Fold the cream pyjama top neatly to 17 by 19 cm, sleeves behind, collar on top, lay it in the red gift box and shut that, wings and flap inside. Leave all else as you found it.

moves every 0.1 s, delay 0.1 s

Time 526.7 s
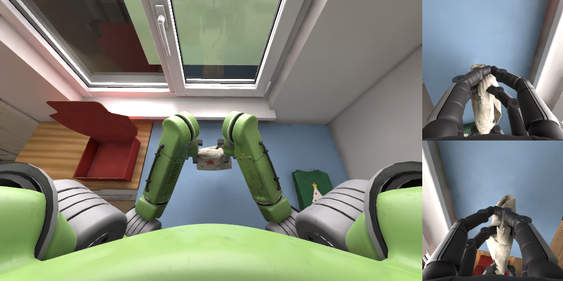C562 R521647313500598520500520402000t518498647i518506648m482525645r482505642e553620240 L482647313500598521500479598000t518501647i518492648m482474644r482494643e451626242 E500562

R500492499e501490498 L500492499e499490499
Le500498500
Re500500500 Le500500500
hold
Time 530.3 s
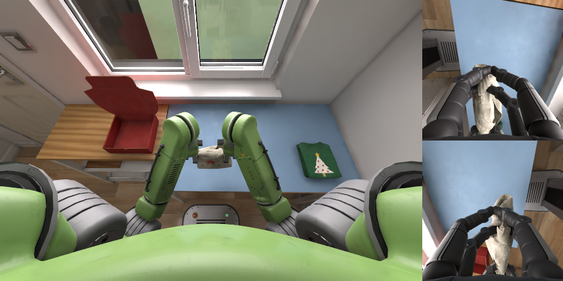C563 R519648313499598520500520402000t518498647i518506648m482525645r482505642e551619238 L481648313499598521500479598000t518501647i518492648m482474644r482494643e449625240 E500562

B499532500
B499517500
hold
B500499500
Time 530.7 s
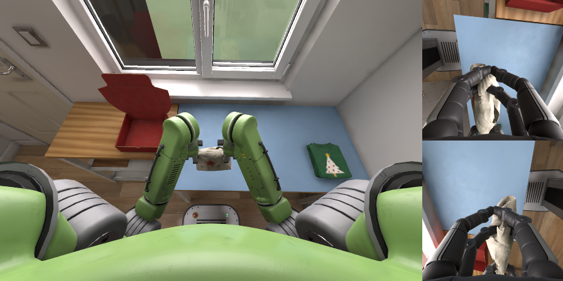C562 R523647314502598521501521402000t518498647i518506648m482525645r482505642e559619240 L485648313501598521500479598000t518501647i518492648m482474644r482494643e457625242 E500562

B501500500
B501502500
B500504500
B500506500
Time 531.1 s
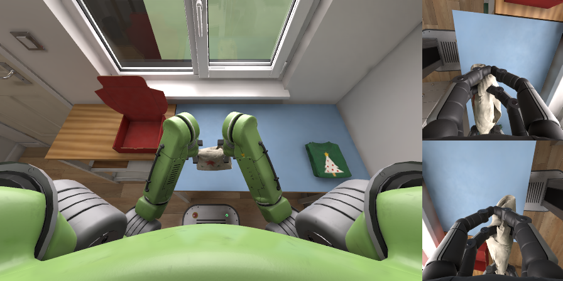C562 R519648313499598520500520402000t518498647i518506648m482525645r482505642e551619239 L481647313499598521500479598000t518501647i518492648m482474644r482494643e449625241 E500562

B500507500
B500507500
B500507500
B500507500
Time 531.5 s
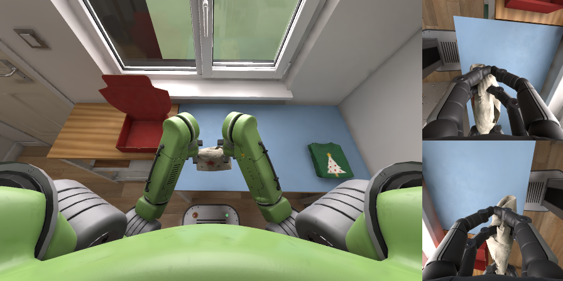C562 R521647314500598520500520402000t518498647i518506648m482525645r482505642e555619240 L483648313500598521500479598000t518501647i518492648m482474644r482494643e453625241 E500562

B500508499
B500509499
B500510500
B500510500
